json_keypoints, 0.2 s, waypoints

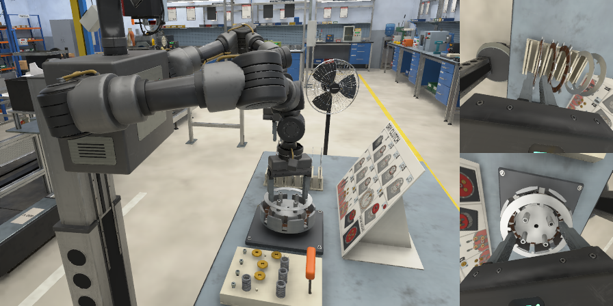R 516 -2 113, 0 0 -100, -96 -29 0, 89. L 480 334 176, 0 0 -100, 100 -10 0, 14. Base. Camera 493 -869 575, -15 92 -36, 99 15 -2
{"right": {"points": [516.2, -2.1, 233.0, 568.0, 13.5, 112.8, 463.7, -18.0, 113.2]}, "left": {"points": [479.9, 334.4, 296.2, 496.8, 332.4, 176.2, 462.8, 335.8, 176.2]}, "base": [0.0, 0.0, 0.000]}

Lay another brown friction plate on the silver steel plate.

{"right": {"points": [516.3, -2.5, 214.9, 569.5, 13.6, 94.8, 462.7, -18.7, 95.0]}, "left": {"points": [480.1, 334.8, 277.6, 497.1, 332.7, 157.7, 463.1, 336.1, 157.6]}}
